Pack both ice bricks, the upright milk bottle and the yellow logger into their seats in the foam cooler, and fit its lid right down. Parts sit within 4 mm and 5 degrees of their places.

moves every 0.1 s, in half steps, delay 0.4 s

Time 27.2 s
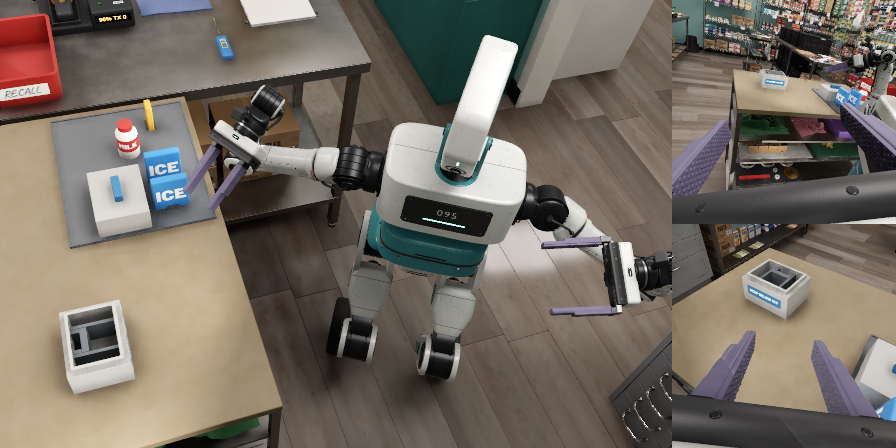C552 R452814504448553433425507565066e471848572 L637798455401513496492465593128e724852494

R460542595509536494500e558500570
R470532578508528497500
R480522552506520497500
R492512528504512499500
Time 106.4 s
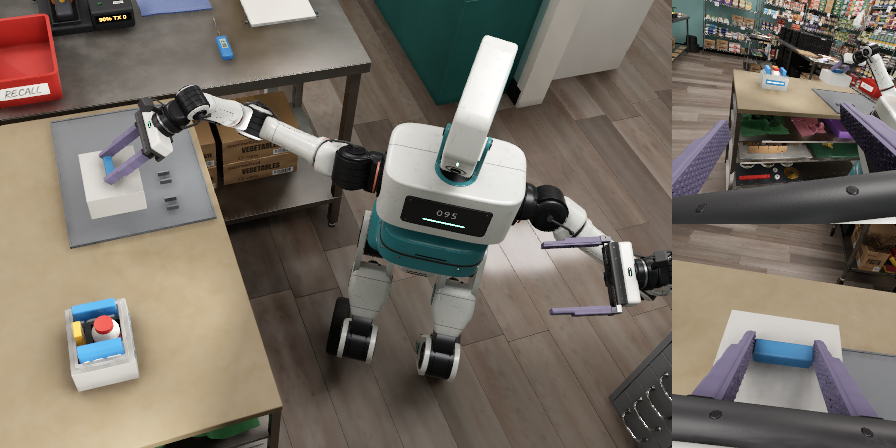C552 R395819526425561473467500594066e475832587 L637798455401513496492465593128e724851494

R509500391
R511500391
R512498393
R511498391
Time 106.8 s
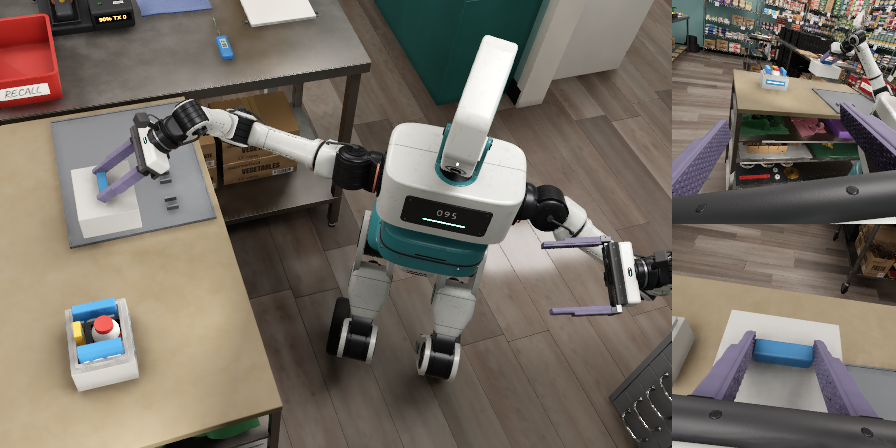C552 R397812505425560474467500595066e467824572 L637798455401513496492465593128e724851494

R511500391
R511500391500502502500e506480410
R509498391
R510496393498500502500
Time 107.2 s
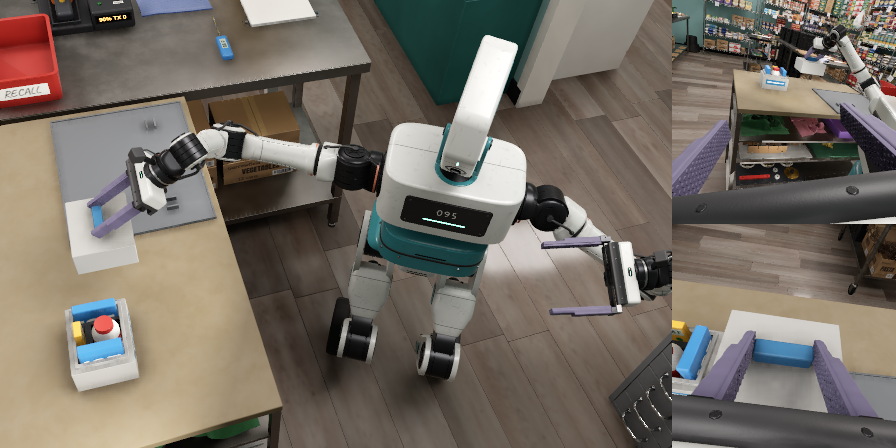C552 R399812484425561475468500595066e462820553 L637798455401513496492465593128e724851494

R512502395
R511504401
R507504426
R503506455
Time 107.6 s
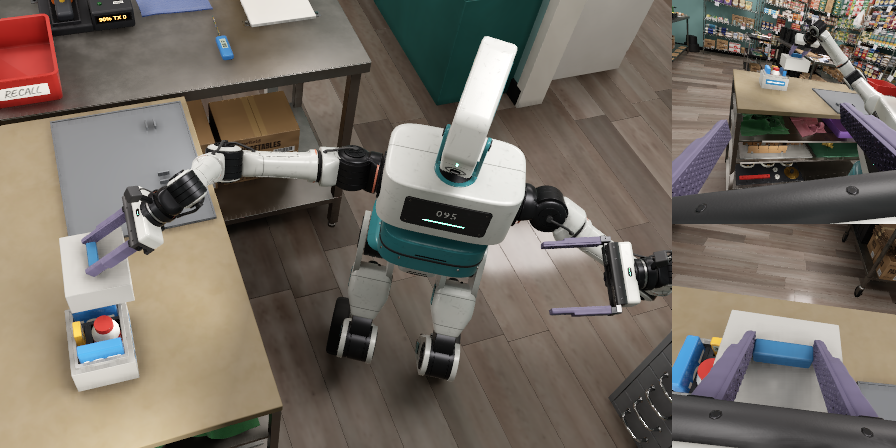C552 R401812457424561476470499595066e463815533 L637798455401513496492465593128e725852494

R501504480
hold
hold
hold
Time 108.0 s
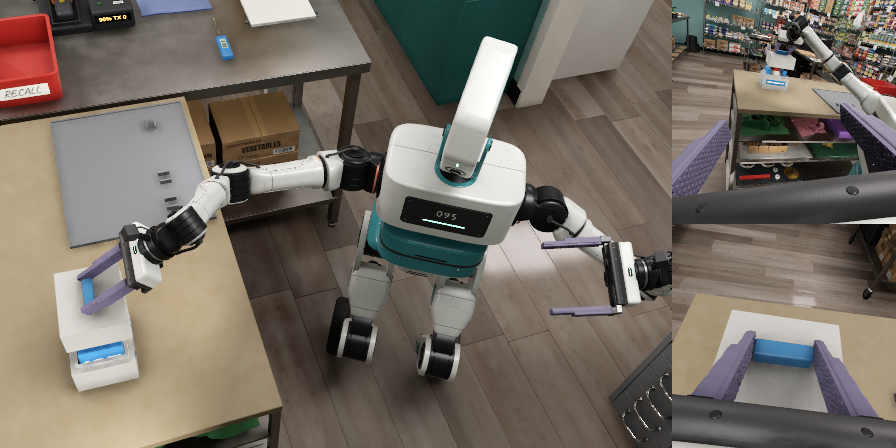C552 R404813437424561476469499595066e469812515 L637798455401513496492465593128e725851494

R500510500
R500522500498502502500
R498534500
R500542500
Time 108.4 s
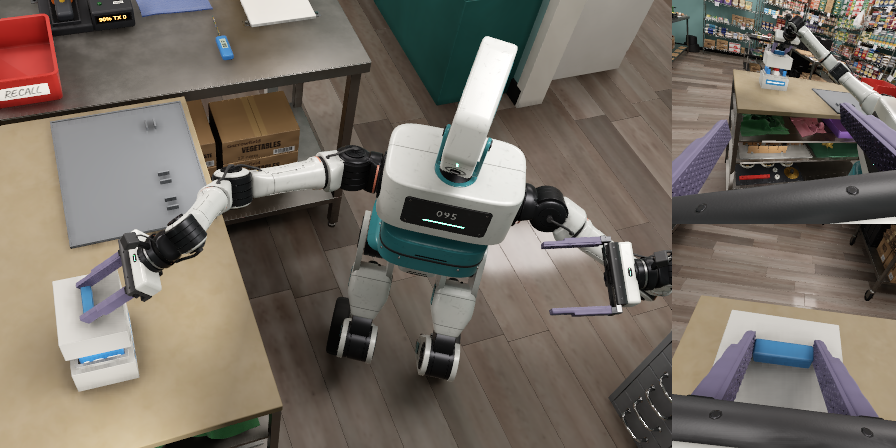C552 R404813434424560476469500595066e470811513 L637798455401513496492465593128e725851494

R500540500
R500532500
R500522500
R500516500
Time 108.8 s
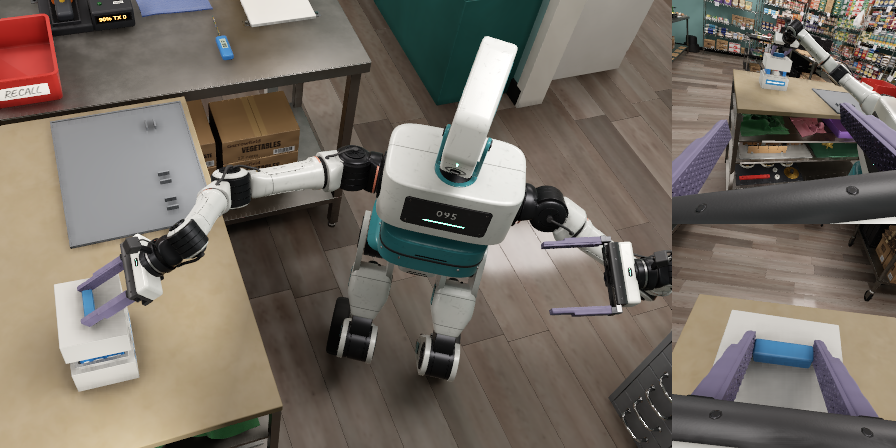C552 R404817434423559476470500595066e469814515 L637798455401513496492465593128e725851494

hold
hold
hold
R500502500
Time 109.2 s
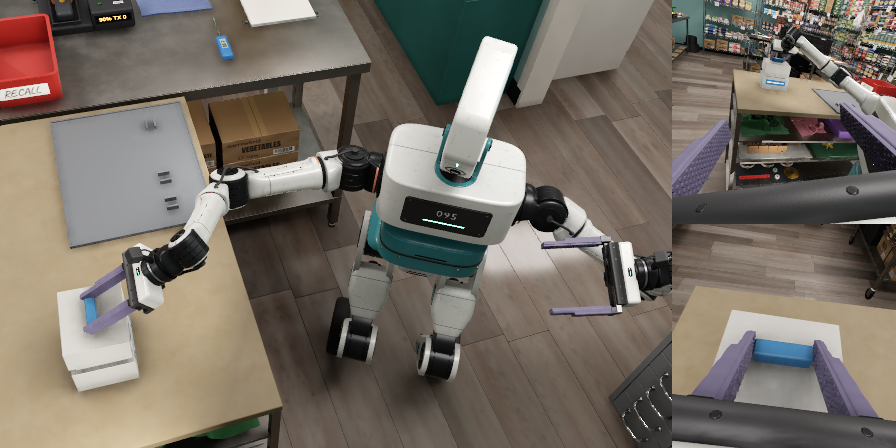C552 R404825434423559476470500595066e468817517 L637798455401513496492465593128e725851494

R500502500500500500512
hold
R500504500
hold
R500504500
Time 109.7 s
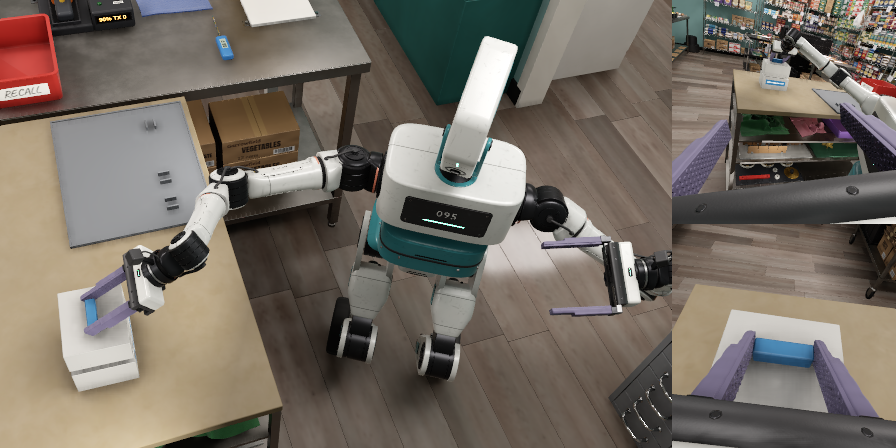C552 R404826434423559476470500595066e467818517 L637798455401513496492465593128e725851494

R498506500
R498506500
R500506500
hold
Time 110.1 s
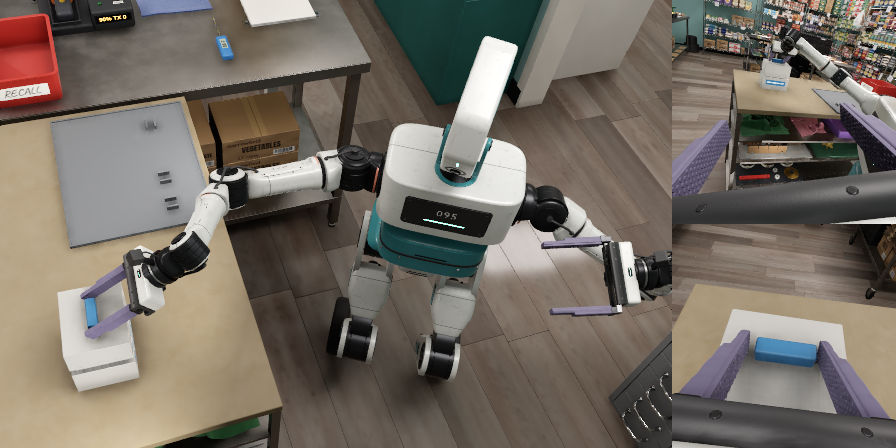C552 R404826434423559476470500595078e467818517 L637798455401513496492465593128e725851494

R500508498
R500508500
R500510500
R500508500
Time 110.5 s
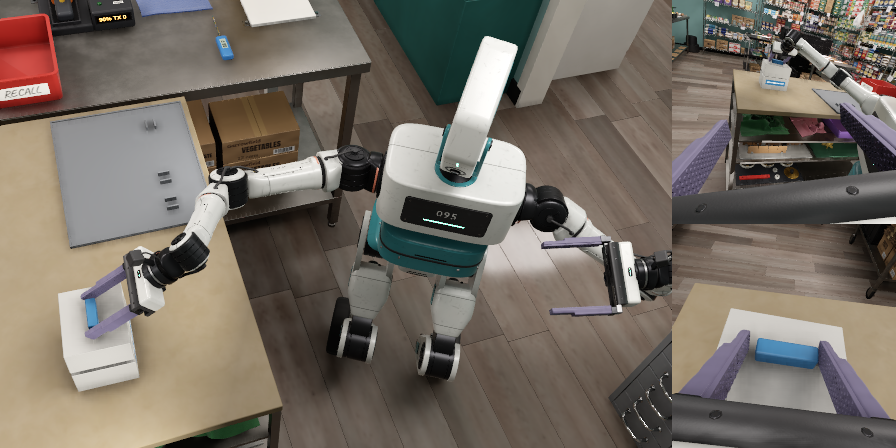C552 R404827434423559476470500595078e467818518 L637798455401513496492465593128e725851494

R500508500
hold
hold
hold
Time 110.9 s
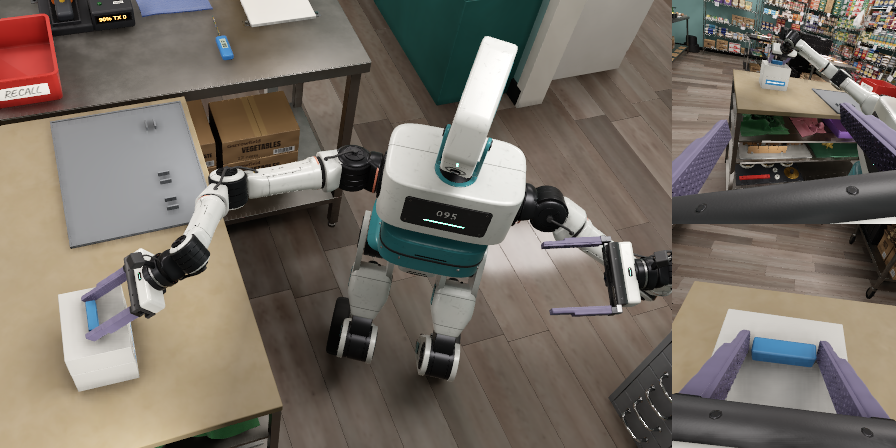C552 R404828434423559476470500595078e467819518 L637798455401513496492465593128e725851494

hold
hold
R500492500502500500526
R500476500
R508450501
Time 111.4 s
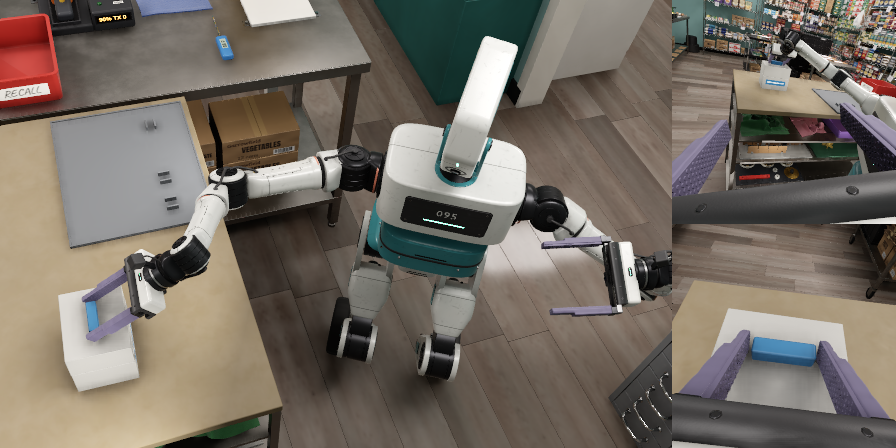C552 R404829434423559476470500595078e467819518 L637798455401513496492465593128e725851494

R519432505
R536426511
R549430517
R555438518
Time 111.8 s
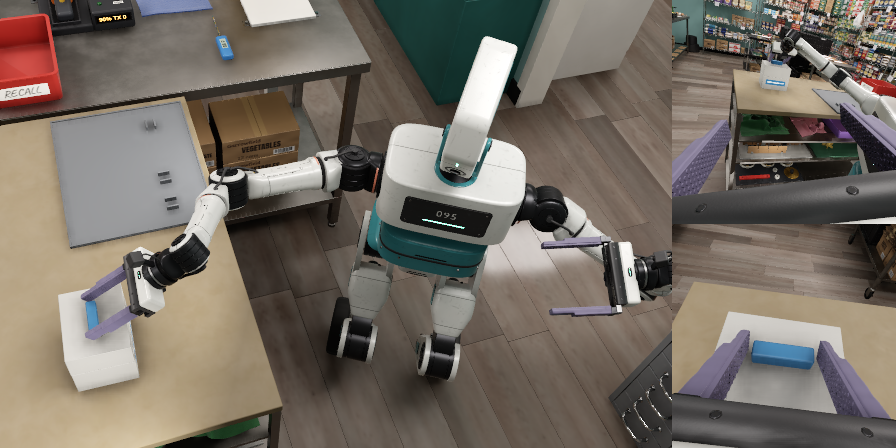C552 R404826434423559476470499595090e467818517 L637798455401513496492465593128e725852494

R553446516e504472501
R540462512e503472506
R526478508e501480508
R511492504
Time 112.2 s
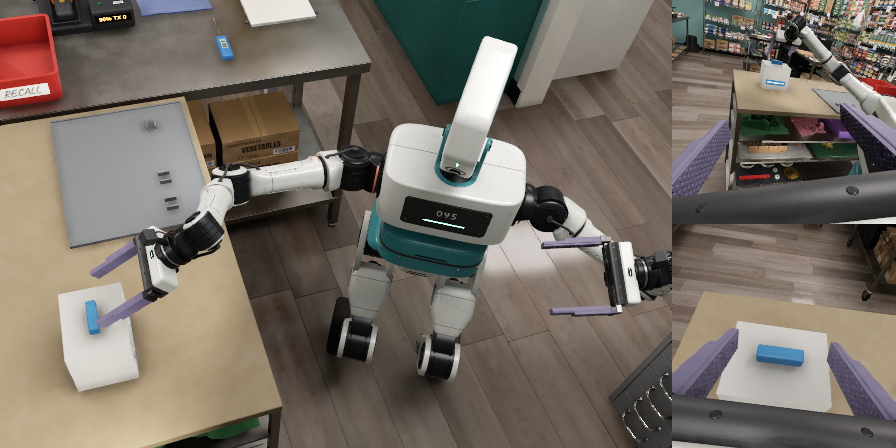C552 R413810437423559476470500595104e469813515 L637798455401513496492465593128e725851494

R502498502500500498500
hold
hold
hold
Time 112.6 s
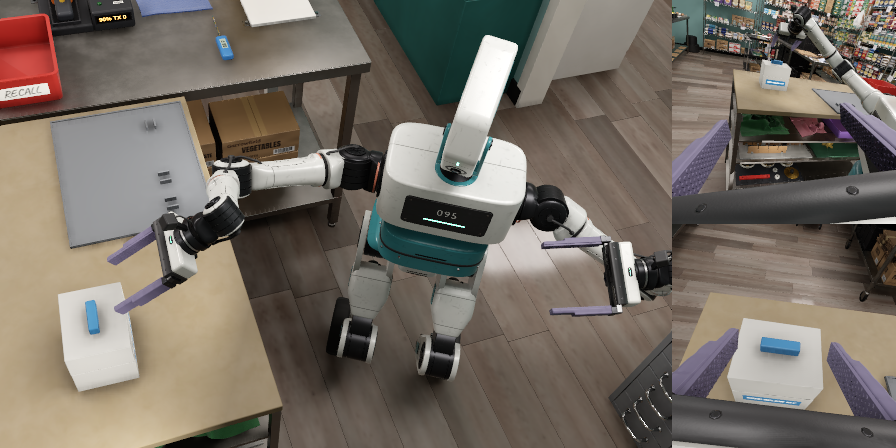C552 R420803439423559476470499595104e469807516 L637798455401513496492465593128e724851494

hold
hold
hold
hold
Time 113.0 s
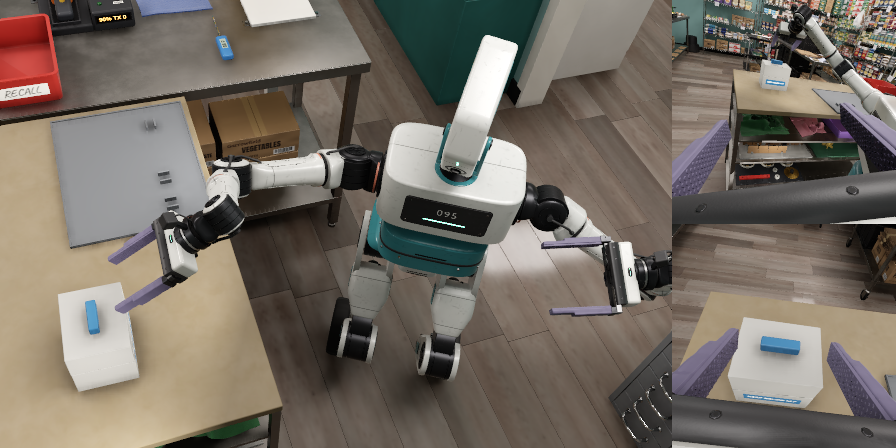C552 R421803439423560476470500595104e470807516 L637798455401513496492465593128e724852494

hold
hold
hold
hold
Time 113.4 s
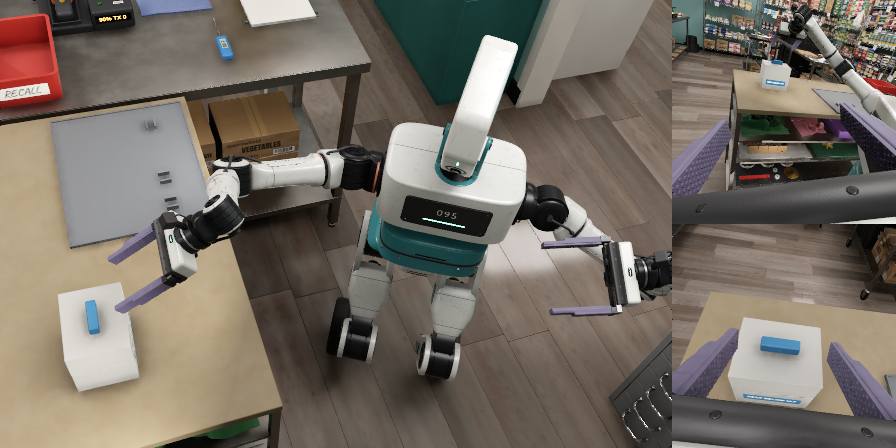C552 R420803439423560476470500595104e470807516 L637798455401513496492465593128e724851494

hold
hold
hold
hold
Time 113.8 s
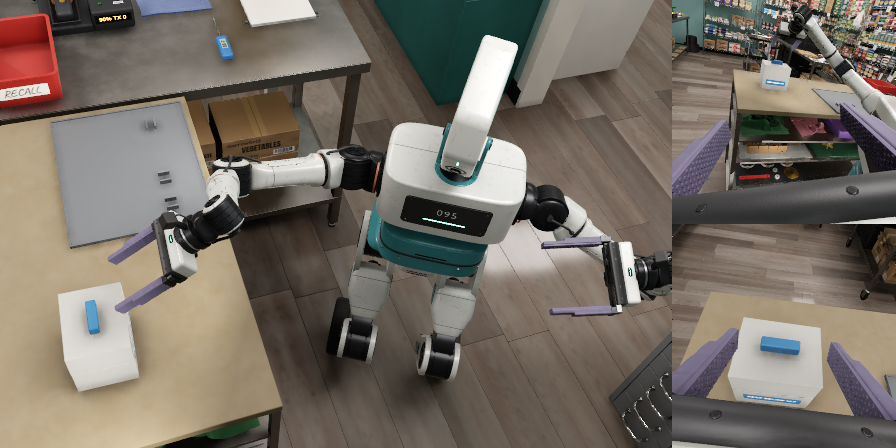C552 R420803439423560476470500595104e470807516 L637798455401513496492465593128e724851494

done
